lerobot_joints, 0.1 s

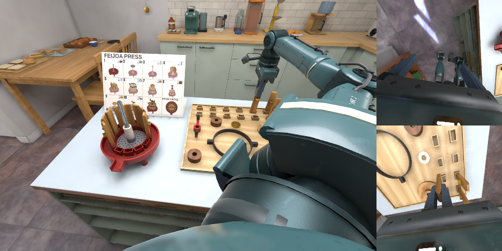R joints 112 100 -101 65 82 -97 -69, 248 -729 163, 0 -1 -100, 55 -84 1, 11. L joints 134 48 -109 102 -60 98 -128, 413 225 341, 0 0 -100, 0 -100 0, 110. Torso joints 376. Base. Head -50 41. Camera 84 -65 512, 49 -58 -66, -76 -65 0
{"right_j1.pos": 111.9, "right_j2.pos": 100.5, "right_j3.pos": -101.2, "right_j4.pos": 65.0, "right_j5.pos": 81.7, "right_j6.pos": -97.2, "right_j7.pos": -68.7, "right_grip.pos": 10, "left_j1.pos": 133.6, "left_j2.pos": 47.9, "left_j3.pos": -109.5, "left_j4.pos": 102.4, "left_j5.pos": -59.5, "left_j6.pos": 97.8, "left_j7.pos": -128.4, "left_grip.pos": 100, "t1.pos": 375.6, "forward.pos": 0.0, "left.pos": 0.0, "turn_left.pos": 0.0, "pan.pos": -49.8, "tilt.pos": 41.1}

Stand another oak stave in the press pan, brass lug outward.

{"right_j1.pos": 111.2, "right_j2.pos": 101.1, "right_j3.pos": -98.8, "right_j4.pos": 76.6, "right_j5.pos": 83.1, "right_j6.pos": -100.8, "right_j7.pos": -56.7, "right_grip.pos": 6, "left_j1.pos": 133.6, "left_j2.pos": 47.9, "left_j3.pos": -109.5, "left_j4.pos": 102.4, "left_j5.pos": -59.5, "left_j6.pos": 97.8, "left_j7.pos": -128.4, "left_grip.pos": 100, "t1.pos": 375.7, "forward.pos": -0.2, "left.pos": -0.1, "turn_left.pos": 0.0, "pan.pos": -49.7, "tilt.pos": 41.1}
